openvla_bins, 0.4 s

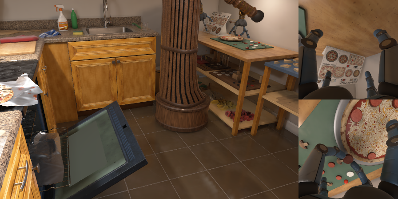R 994 -706 2609, -1 91 42, 90 -17 40, 29, tips 0 -25 163, 136 0 165, 0 24 163, -137 0 165. L 667 -925 2901, 36 53 77, -91 38 16, 195, tips 0 110 179, 110 0 179, 0 -110 179, -110 0 179. Base. Camera 1353, 0 -90 -43

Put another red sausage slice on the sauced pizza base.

132 140 165 128 140 133 34 128 128 128 128 128 128 128 128 128 128 128 128 128 128 128 128 128 128 255 128 128 128 128 128 128 128 128 128 128 128 128 128 128 128
